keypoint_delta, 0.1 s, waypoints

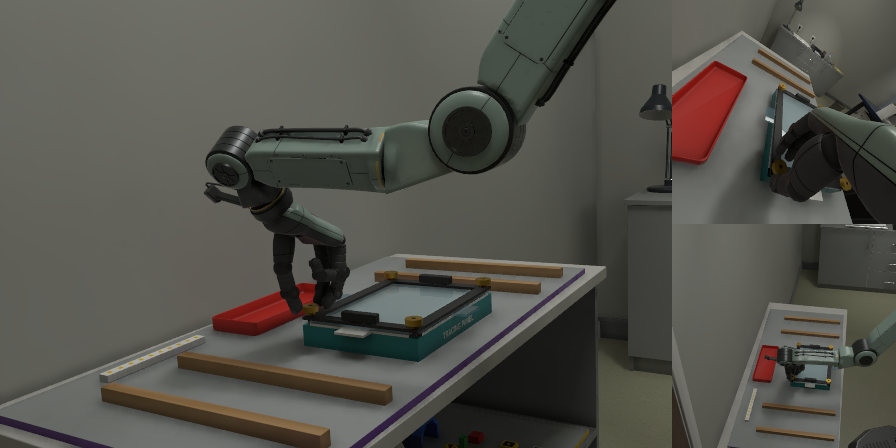R -59 284 1141, -1 100 0, 79 1 61, 31, tips 19 31 149, 30 81 150, 9 81 150, -13 48 80. Base. Camera 370, -1 15 99, 100 6 0

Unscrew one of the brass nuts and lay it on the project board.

R499506500492499509513499491t499500499i500501500m500500500r500500500
